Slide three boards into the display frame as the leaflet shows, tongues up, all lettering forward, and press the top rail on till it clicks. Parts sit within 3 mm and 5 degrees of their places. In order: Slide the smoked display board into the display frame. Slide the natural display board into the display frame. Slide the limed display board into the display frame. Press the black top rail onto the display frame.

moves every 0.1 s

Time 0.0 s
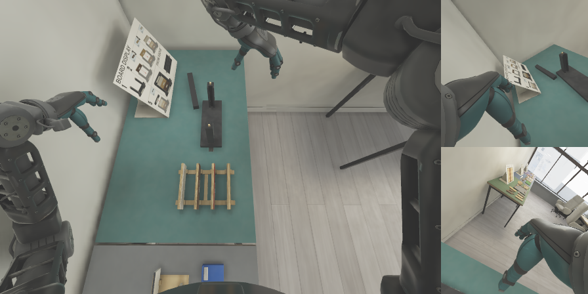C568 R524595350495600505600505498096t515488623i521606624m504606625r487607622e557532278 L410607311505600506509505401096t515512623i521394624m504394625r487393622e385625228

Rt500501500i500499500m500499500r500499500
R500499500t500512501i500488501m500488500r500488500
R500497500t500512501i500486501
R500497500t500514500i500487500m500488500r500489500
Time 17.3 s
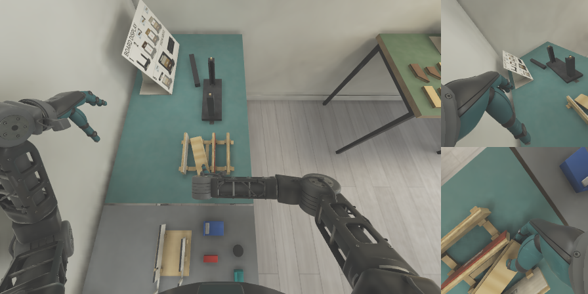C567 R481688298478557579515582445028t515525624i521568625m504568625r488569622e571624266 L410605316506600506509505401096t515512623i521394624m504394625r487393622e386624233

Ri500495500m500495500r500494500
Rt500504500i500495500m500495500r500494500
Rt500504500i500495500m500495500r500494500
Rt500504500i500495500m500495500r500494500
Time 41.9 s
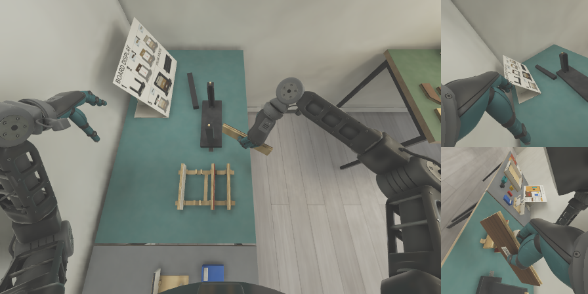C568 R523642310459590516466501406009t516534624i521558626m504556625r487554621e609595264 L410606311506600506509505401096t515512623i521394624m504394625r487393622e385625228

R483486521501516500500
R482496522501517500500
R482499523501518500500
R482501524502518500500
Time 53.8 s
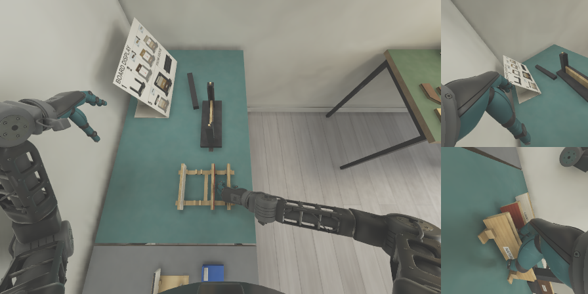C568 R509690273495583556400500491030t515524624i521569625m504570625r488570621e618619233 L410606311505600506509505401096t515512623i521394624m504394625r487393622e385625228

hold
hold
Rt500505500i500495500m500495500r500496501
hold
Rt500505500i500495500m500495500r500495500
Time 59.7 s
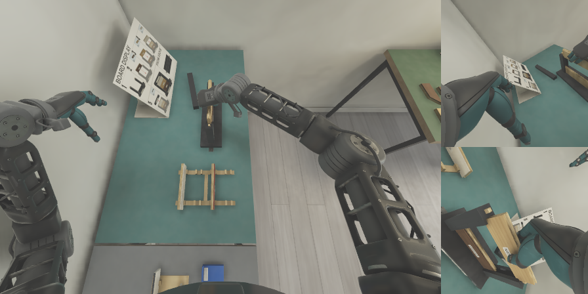C568 R487651359502584554401510488008t516535624i522559626m504557625r488555621e576595280 L410606311505600506509505401096t515512623i521394624m504394625r487393622e385625228

R500512500500500501500t505543475i498472486m501488494r500495498e499502499
R500517500t505544474i497471485m501487493
R500520499m501487494
R500521500r501495498
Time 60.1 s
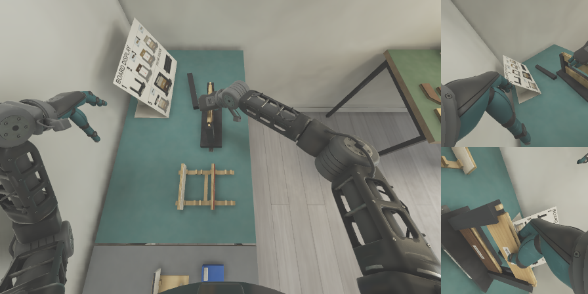C568 R487659359501584554401509488007t516535624i521558626m505557625r487555621e575598279 L410607311505600506509505401096t515512623i521394624m504394625r487393622e385625228

R500520500
R501520500
R500521500
R500521499
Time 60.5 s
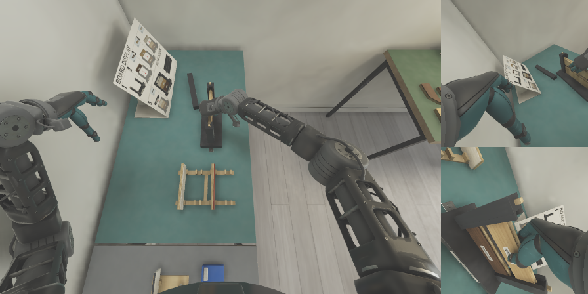C568 R487667358501584554401509488007t516535624i521558626m505557625r488555621e572602277 L410606311505600506509505401096t515512623i521394624m504394625r487393622e385625228

R501519500
R500515500
R500511500
hold
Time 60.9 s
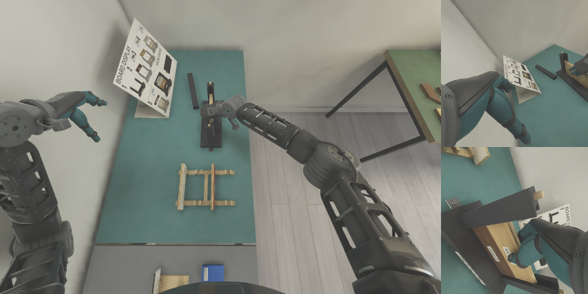C568 R487673358501584555401509488007t516535624i521558626m505557625r488555621e570605276 L410606311505600506509505401096t515512623i521394624m504394625r487393622e385625228

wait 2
R501502500t503534483i498477490m500490495r500496499
Rt501512496i499492497m500497498r500499500
Rt500499500i499501500m500501500r500501500
Rt499497500i499503500m500503500r500503500
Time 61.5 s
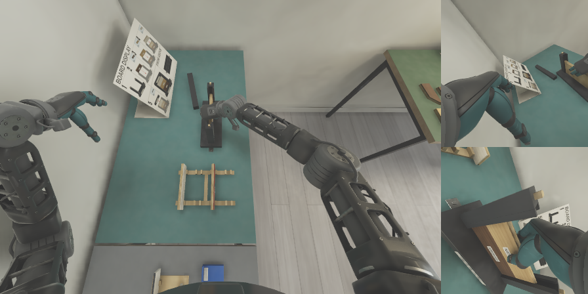C568 R487673358501584555401509488011t516533624i521560626m505558625r488556622e570605276 L410607311506600506509505401096t515512623i521394624m504394625r487393622e385625227

Rt500496500i500505500m500505500r500505500
Rt500487500i500513499m500513500r500512500
Rt500489500
Rt499494500i500506500r500510500
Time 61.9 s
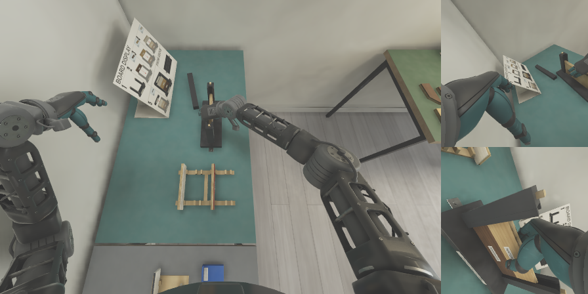C568 R487674358501584554401509488033t516523624i521571625m505570625r488566622e570606276 L410606311506600506509505401096t515512623i521394624m504394625r487393622e385625228

Rm499502500
hold
R499497500
R499486500
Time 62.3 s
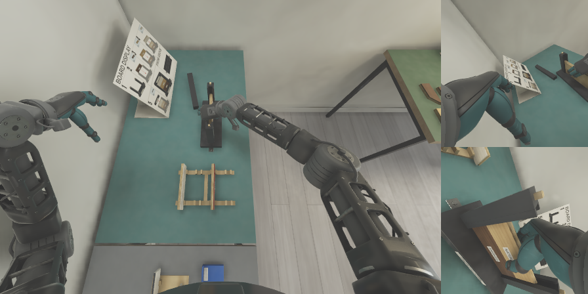C568 R487673358501584554401509488035t515522624i521572626m504572625r488572622e570605276 L410606311505600506509505401096t515512623i521394624m504394625r487393622e385625228

R500473500
R501459501e514480508
R500450500e515475509
R500447498
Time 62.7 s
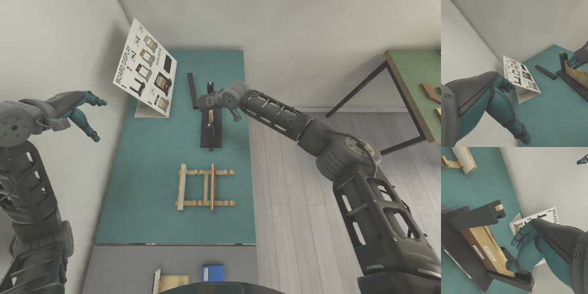C568 R487654358501584555401509488035t515522624i521572626m504572625r488572622e575597279 L410606311506600506509505401096t515512623i521394624m504394625r487393622e385625228

R498449493
R492462478501500501500
R486476464502500501500
R483490454503500502500
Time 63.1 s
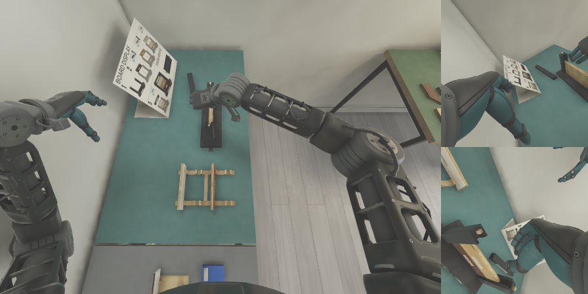C568 R483639347500582557401508488035t515522624i521572626m504572625r488572622e582591280 L410606311506600506509505401096t515512623i521394624m504394625r487393622e385625228

R482498450504500502500
R482502449503500502500e507508495
R481502450503500502500
R481502450503500502500
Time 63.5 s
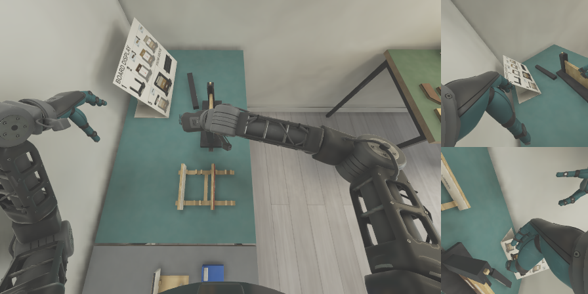C568 R475640325498579561401506489035t515522624i521572626m504572625r488572622e586595277 L410606311506600506509505401096t515512623i521394624m504394625r487393622e385625228

R482503449503501502500
R482507450503501502500
R482513452503500502500
R483520454503500502500
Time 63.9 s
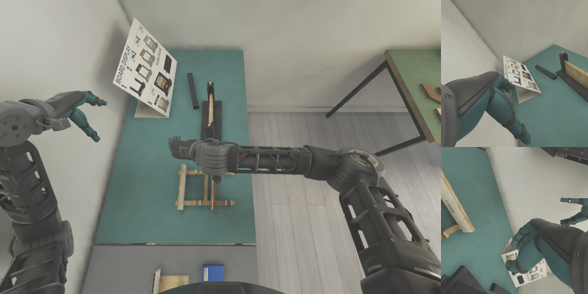C568 R467644303496576565401503490035t515522624i521572626m504572625r488572622e583605274 L410606311506600506509505401096t515512623i521394624m504394625r487393622e385625228

R484525455503500502500
R485530458503500501500e486528485
R485532460503500501500e485527483
R485533461503500501500e485528480
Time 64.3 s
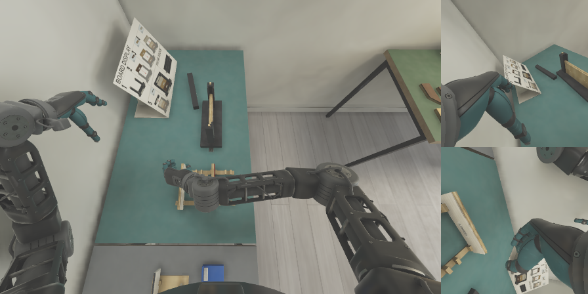C568 R460656285494573568400501490035t515522624i521572626m504572625r488572622e577618267 L410606311505600506509505401096t515512623i521394624m504394625r487393622e385625228

R486532462503500502500e486527479
R489526469
R493518479502500501500
R496509489501500500500
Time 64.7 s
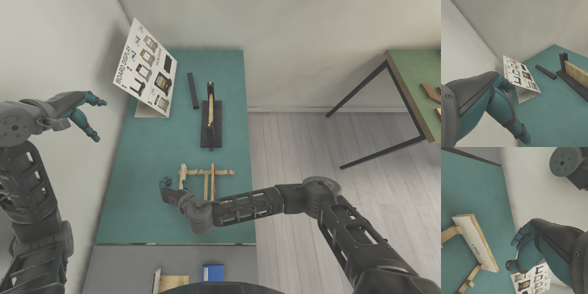C568 R456666273493571571400500491035t515522624i521572626m504572625r488572622e572627259 L410606311505600506509505401096t515512623i521394624m504394625r487393622e385625228

hold
hold
R501500501
hold
hold
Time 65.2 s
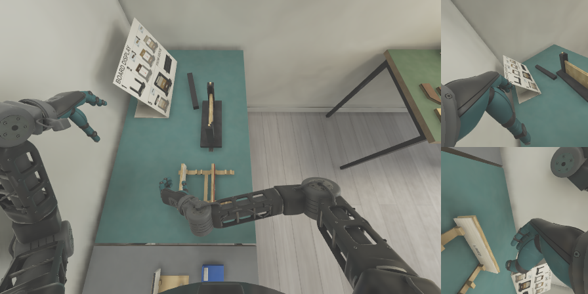C568 R456667273493571570400500491035t515522624i521572626m504572625r488572622e572628258 L410606311506600506509505401096t515512623i521394624m504394625r487393622e385625228

R500510501t500504500i500497500m500499500r500498500
R501521501t501511498i499494499m500497499
R501531500t500505499i499497499m500498499
R501536500t500498500i500501500m500499500
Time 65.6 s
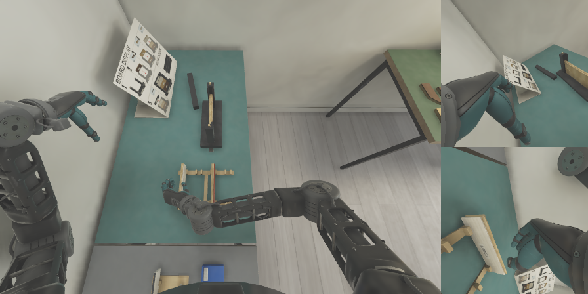C568 R456675273494571570400500491024t516530623i521567625m504569625r488570622e572630256 L410606311506600506509505401096t515512623i521394624m504394625r487393622e385625228

R500535500e499507491
R500531500e498506493
R500525500
R500519500
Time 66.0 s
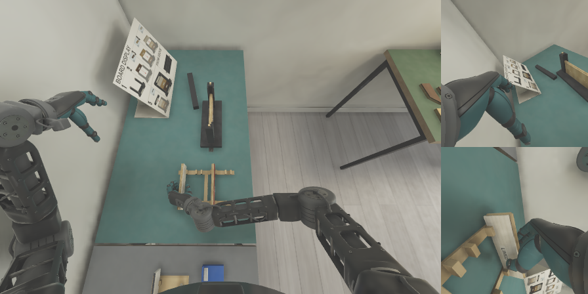C568 R457687273494571570400500491030t515525624i521570625m504569625r488570622e571633252 L410606311505600506509505401096t515512623i521394624m504394625r487393622e385625228

R500510500
hold
hold
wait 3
R500500501
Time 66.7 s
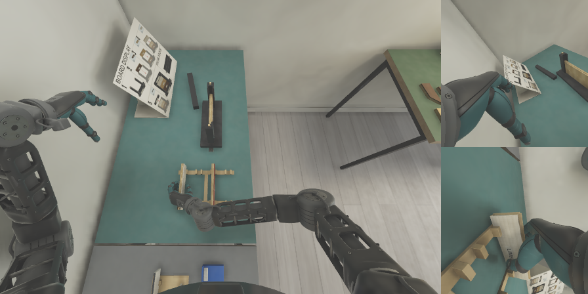C568 R456691273493571570400500491030t515525624i521570625m504569625r488570622e571634251 L410606311505600506509505401096t515512623i521394624m504394625r487393622e385625228

hold
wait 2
Rt500504500i500495500m500496500r500495500
hold
Ri500495500m500495500r500495500
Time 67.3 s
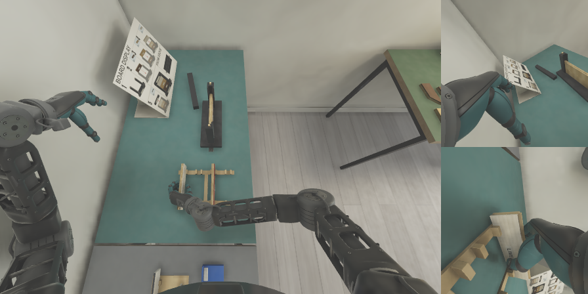C568 R456691274493571570400500491024t515528624i521566625m504566625r488566622e571634251 L410606311506600506509505401096t515512623i521394624m504394625r487393622e385625228

Rt500503500i500495500m500495500r500495500
Rt500503500i500495500m500495500r500495500
Rt500503500i500494500m500495500r500495500
Rt500503500i500499500m500495500r500495500
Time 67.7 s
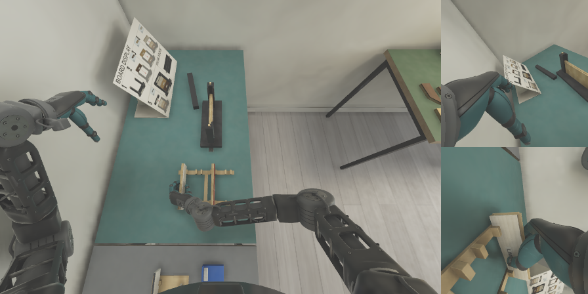C568 R456691274493571570400500491015t515531624i521561626m504560625r488560622e571634251 L410606311505600506509505401096t515512623i521394624m504394625r487393622e385625228

Rt500503500m500495500r500495500
Rt500504500m501500500r500494500
Rt500502499i500496499m500499499r500499499
Rt500510497i499492498m500497498r500498499
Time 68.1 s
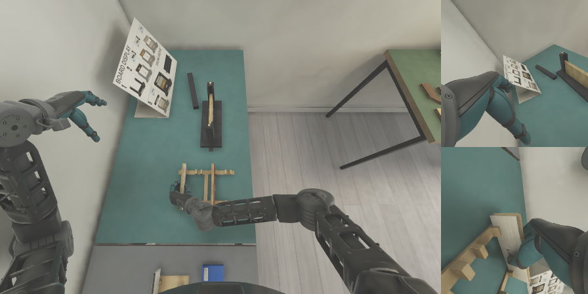C568 R456691274493571570400500491012t516533624i521560626m504559625r487555622e571634251 L410606311506600506509505401096t515512623i521394624m504394625r487393622e385625228

R500500500t501517494i499489496m500494497r500497499
R500492500t502519494i499488496r500498499
R500478500t502519493m500494498r501498499
R501463503r501498499
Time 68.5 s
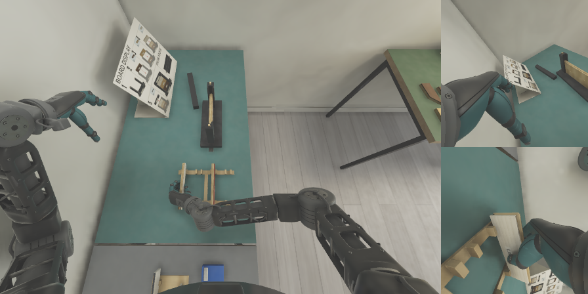C568 R456688274493571570400500491009t516534624i520559625m504557625r487555621e572633252 L410606311506600506509505401096t515512623i521394624m504394625r487393622e385625228

R503453508t501518493e506484519
R506449516r500499500e508479523
R509450524e510476523
R510453528e511474523
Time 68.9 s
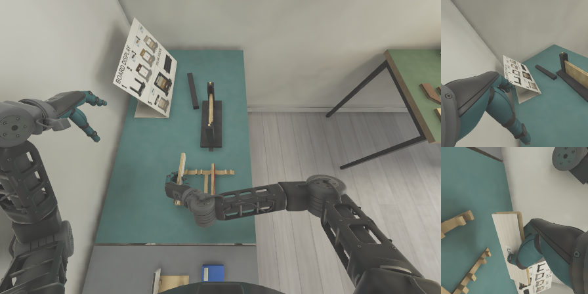C568 R459665280493571570400500490009t516535624i520560626m503557625r488555622e575624261 L410606311506600506509505401096t515512623i521394624m504394625r487393622e385625228

R510454529e511473522
R511455531
R512457533
R514465538501500500500
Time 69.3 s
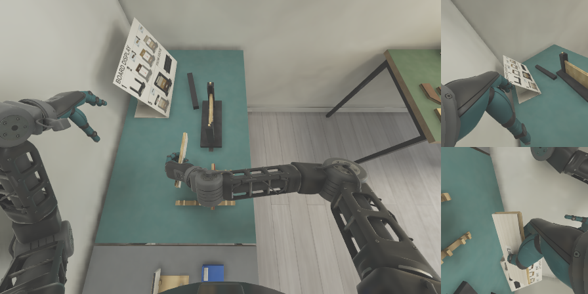C568 R464646294493571570400500490009t516535624i520560626m503557625r488555622e581612270 L410606311506600506509505401096t515512623i521394624m504394625r487393622e385625228

R516476545501499499500t500517494i500487495r500498499
R518487549501499498500
R519495551501499498500
R519500552501499498500e512478506
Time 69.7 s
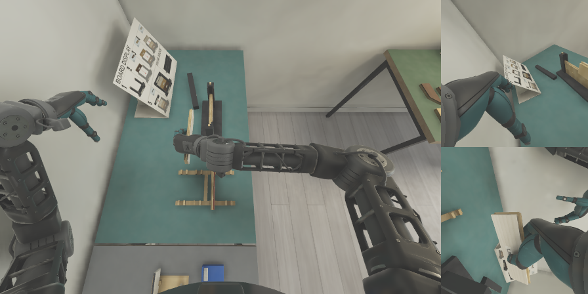C568 R471639314494570571401503489009t516534624i521559625m503557625r487554621e587602274 L410606311506600506509505401096t515512623i521394624m504394625r487393622e385625228

R519501553e508478507
R520501553502499499500
R520502551502499498500
R519502551501499498500
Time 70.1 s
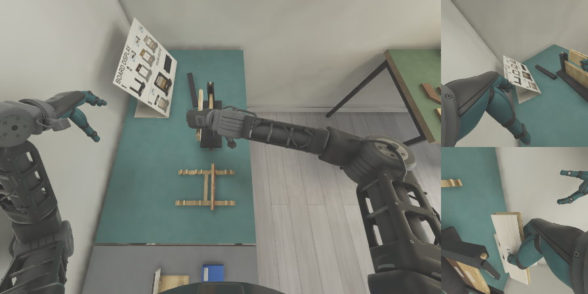C568 R479640335494569572401505488009t516534624i521559625m503557625r487554621e589593277 L410606311505600506509505401096t515512623i521394624m504394625r487393622e385625228

R518504551501499498500
R516505545
R512508533
R508507520t499518494m501495498
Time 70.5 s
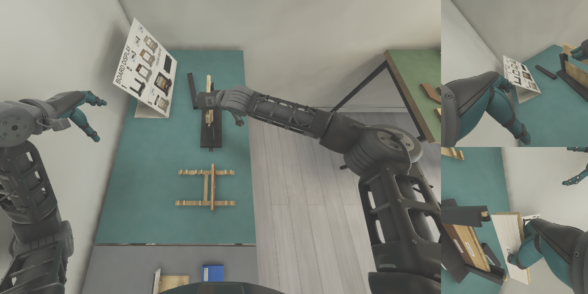C568 R487642357495568573401507487009t516534624i521559625m503557625r487554621e586587280 L410606311505600506509505401096t515512623i521394624m504394625r487393622e385625228

hold
R500501501
hold
hold
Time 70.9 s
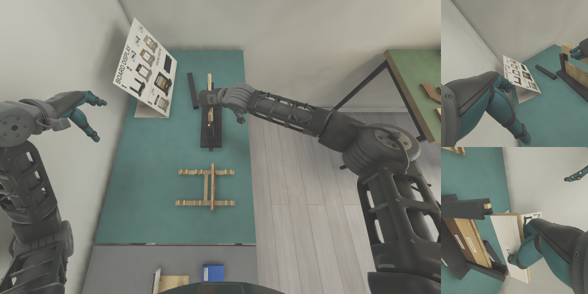C568 R487643359495568573401507487009t515534624i521559625m504557625r487555621e585587280 L410606311505600506509505401096t515512623i521394624m504394625r487393622e385625228

hold
R499502500500501498500
R498505499501502497500
R498508499501502497500
